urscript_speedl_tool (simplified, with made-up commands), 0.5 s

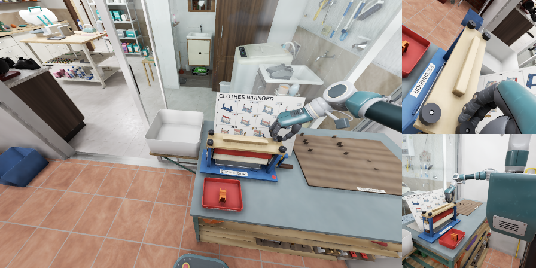R 322 425 387, 1 100 0, -97 1 25, 16, tips 15 32 124, 25 62 125, 6 64 126, -10 41 58, -21 40 52. Base. Camera 623, 0 72 69, 100 0 0

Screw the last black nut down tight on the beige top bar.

speedl(in_tool([0.000, -0.001, 0.000, -0.01, 0.00, 1.54]), a=5)
rq_move(250)
set_thumb([0.000, 0.000, 0.000])
set_index([0.000, 0.000, 0.000])
set_middle([0.000, 0.000, 0.000])
set_ring([-0.002, 0.003, -0.004])
set_little([-0.002, 0.004, -0.003])
set_base([0.000, 0.000, 0.002])
